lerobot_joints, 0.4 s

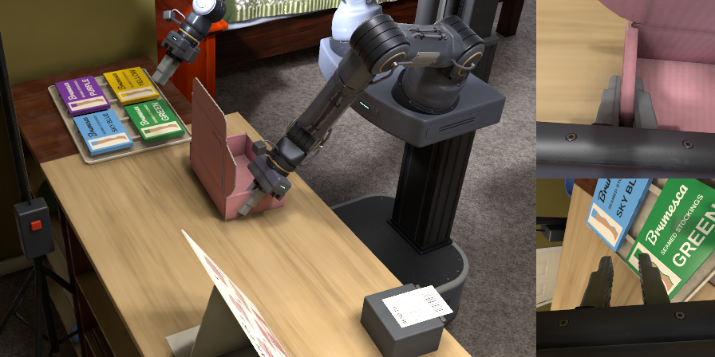R joints 30 43 21 106 38 -16 -8, 593 -269 863, 68 9 -73, -63 -45 -64, 25. L joints 11 64 8 105 22 -36 -46, 573 159 743, 66 -5 -75, -7 -100 0, 9. Torso joints 513. Base. Camera 1226 1353 1870, -41 -68 -61, -87 49 4
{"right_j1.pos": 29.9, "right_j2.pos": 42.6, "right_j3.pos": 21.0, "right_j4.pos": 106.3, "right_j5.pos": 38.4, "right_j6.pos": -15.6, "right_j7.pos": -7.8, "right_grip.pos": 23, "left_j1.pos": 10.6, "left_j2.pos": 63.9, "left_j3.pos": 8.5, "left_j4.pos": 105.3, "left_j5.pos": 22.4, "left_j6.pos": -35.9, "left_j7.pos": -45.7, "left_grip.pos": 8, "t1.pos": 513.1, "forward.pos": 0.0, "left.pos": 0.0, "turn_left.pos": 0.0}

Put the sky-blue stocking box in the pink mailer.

{"right_j1.pos": 36.8, "right_j2.pos": 54.6, "right_j3.pos": 33.7, "right_j4.pos": 102.6, "right_j5.pos": 31.8, "right_j6.pos": -29.0, "right_j7.pos": 4.7, "right_grip.pos": 26, "left_j1.pos": 10.6, "left_j2.pos": 64.0, "left_j3.pos": 8.5, "left_j4.pos": 105.3, "left_j5.pos": 22.4, "left_j6.pos": -36.1, "left_j7.pos": -45.6, "left_grip.pos": 0, "t1.pos": 513.2, "forward.pos": 0.0, "left.pos": 0.0, "turn_left.pos": 0.0}
